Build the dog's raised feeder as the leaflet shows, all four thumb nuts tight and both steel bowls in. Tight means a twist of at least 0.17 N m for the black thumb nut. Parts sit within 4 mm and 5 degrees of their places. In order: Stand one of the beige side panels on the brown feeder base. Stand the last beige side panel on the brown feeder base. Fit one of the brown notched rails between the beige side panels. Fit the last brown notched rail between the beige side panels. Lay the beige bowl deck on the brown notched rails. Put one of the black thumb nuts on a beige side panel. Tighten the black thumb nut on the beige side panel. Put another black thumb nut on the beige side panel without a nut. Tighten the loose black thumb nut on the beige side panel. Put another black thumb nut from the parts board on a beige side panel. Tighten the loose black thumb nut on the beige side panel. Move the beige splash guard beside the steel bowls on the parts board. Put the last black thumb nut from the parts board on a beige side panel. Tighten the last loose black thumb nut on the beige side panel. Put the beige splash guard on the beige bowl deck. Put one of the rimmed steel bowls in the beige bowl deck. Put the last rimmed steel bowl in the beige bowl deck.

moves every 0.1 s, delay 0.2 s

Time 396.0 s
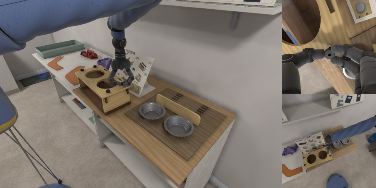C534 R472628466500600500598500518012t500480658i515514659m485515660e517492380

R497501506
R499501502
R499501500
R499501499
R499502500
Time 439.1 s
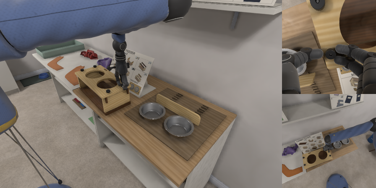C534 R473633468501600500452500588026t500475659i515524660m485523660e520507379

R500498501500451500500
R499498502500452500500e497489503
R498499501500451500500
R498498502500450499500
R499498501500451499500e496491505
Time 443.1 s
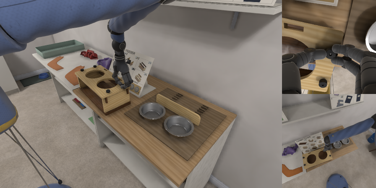C534 R472633469500600500568500427011t500483657i515516659m485516659e516495384

R500498500501549500500e504511495
R500498500501549500500
R500498500500547500500
R500498500500546500500e502507498
R500498499500547500500e501501498
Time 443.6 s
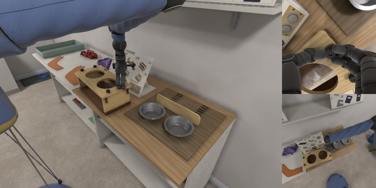C534 R472633469500600500485501401011t500483657i515516659m485516659e518500382

R500498499500549500500
R500498499500549500500
R500498498501550500500e504513494
R499498498501550500500
R499498498500550500500
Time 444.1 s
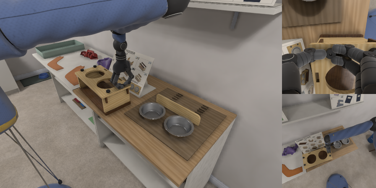C534 R473633469500600500414500449011t500483657i515516659m485516659e519504381

R499498498500548500500e501510499
R499498499500539500500t500512494i500491495
R499497499500529500500i500491495
R499497500500516500500t500512493i500491495m500487494
Rt500514493i500489494m500485493
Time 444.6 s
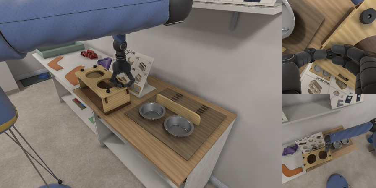C534 R473633468500600501404500527010t500483657i515514659m485517660e521509379

R499498500500502500500
hold
hold
R499498500500515500500e496486505
R498498500500529500500
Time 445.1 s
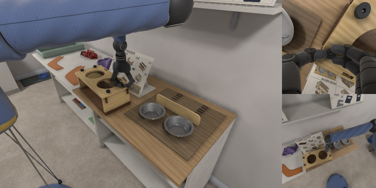C534 R473633468500600501407500536010t500483658i515514659m485517660e521510378

R498498500500536500500e500498500
R499498500500536500500
R499498500500532500500
R499497500500526500500i500493495m500483492
R499497500500515500500
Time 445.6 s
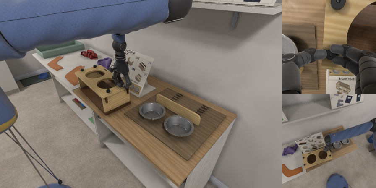C534 R473633468501600501437500577008t500484658i515511659m485518660e521507379

R500498500500506500500i500496497m500482491
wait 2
Rt500507496i500498498m500490496
Rt500499500i500499500m500499500
Rt500498500i500502500m500501500
R500498501t500497500i500503500m500502500
Rt500497500i500504500m500503500
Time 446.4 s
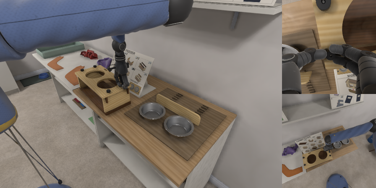C534 R472633467501600501451500587009t500483658i515510658m485520661e521509378

Rt500492500i500513500m500506499
Ri500516500m500508499
Ri500516501m500503499
Ri500509501m500499500
Ri500501501
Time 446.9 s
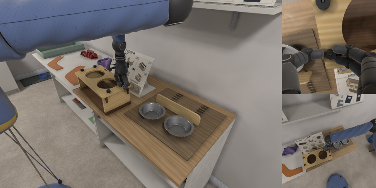C534 R473632468501600501452500588026t500475658i515520659m485527661e521509378

Ri500498501m500498500
hold
Ri500498500
hold
hold
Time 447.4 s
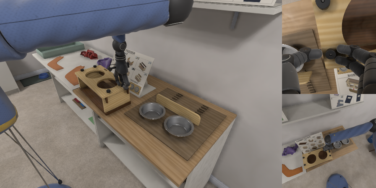C534 R473632468501600501452500588030t500473658i515526660m485526660e521509378

R497485501500499500500t500498500i500501500m500502500e497486502
R493472503500495500500e493467505
R480467511500486500500e488465516
R466473519499477500500i500501500e484476529
R455482527499472500500e480485540
R449488530499470500500e476491546
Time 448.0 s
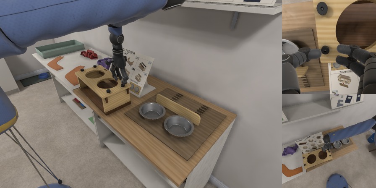C534 R467623471501600501440500580033t500471658i515527660m485528660e518499381

R445493531500471500500e473493548
R444496531500473500500e471495548
R444498531500474500500e468497548
R444500531500475500500e466499547
R445501532500475501500e464500545
